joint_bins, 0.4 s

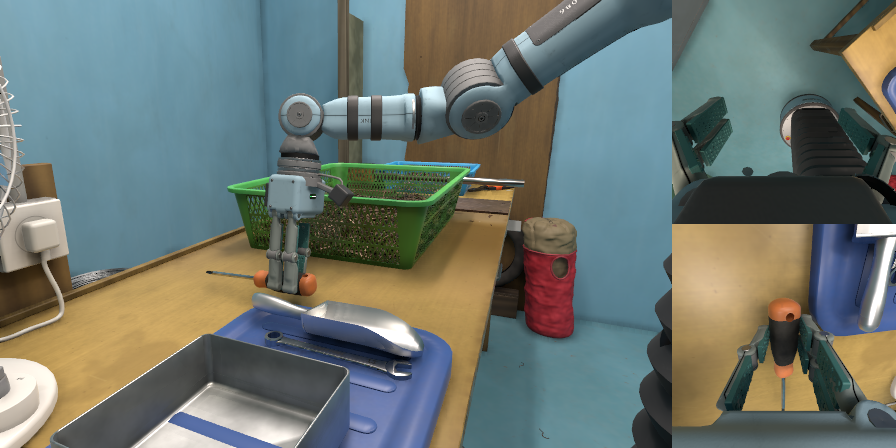R joints 32 40 50 -137 85 -158, 426 -486 44, 14 13 -98, 72 67 19, 33. L joints 66 0 45 0 -110 0, 552 211 199, 0 0 -100, 0 -100 0, 120. Torso joints 322. Camera 571 84 269, -34 -91 -24, -93 36 -1

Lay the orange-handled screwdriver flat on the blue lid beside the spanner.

121 135 166 136 152 151 0 129 128 126 128 129 128 255 128
